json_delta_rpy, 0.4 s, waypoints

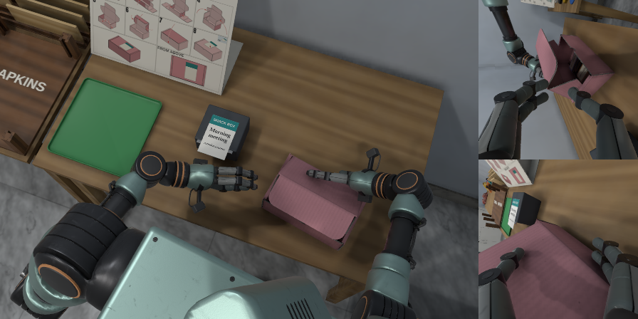R 524 -14 98, 5 74 -67, 45 -62 -64, 106, tips 0 -62 146, 12 60 147, -12 61 147. L 387 150 181, 40 -84 -36, -13 34 -93, 29, tips 0 24 146, 12 -23 147, -12 -23 147. Base. Camera 54 5 1279, 32 16 -93, 45 -89 0

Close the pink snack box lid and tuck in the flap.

{"right": {"position": {"x": -0.3, "y": -1.0, "z": -0.6}, "rotation": {"roll": 0.1, "pitch": -0.6, "yaw": 0.3}, "grip": 0.83, "thumb": {"thumb_x": 0.0, "thumb_y": 1.6, "thumb_z": 0.0}, "index": {"index_x": 0.0, "index_y": 0.3, "index_z": -0.1}, "middle": {"middle_x": 0.0, "middle_y": 0.1, "middle_z": 0.0}}, "left": {"position": {"x": 12.3, "y": -79.8, "z": 30.0}, "rotation": {"roll": -11.1, "pitch": 33.8, "yaw": -4.8}, "thumb": {"thumb_x": 0.0, "thumb_y": 0.4, "thumb_z": 0.3}, "index": {"index_x": 0.0, "index_y": -0.3, "index_z": 0.0}, "middle": {"middle_x": 0.0, "middle_y": 0.6, "middle_z": -0.1}}, "base": {"forward": 0.0, "left": 0.7, "turn_left": 0.0}}
